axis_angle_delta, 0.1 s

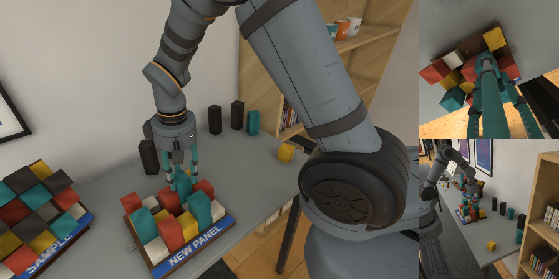R 491 200 125, 7 -1 -100, 24 -97 2, 52. Base. Camera 89 398 557, 65 -49 -57, -63 -77 -5

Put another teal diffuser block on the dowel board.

position: -0.1 -0.1 -0.9; gripper: 3.2
base: 0.0 0.0 0.0
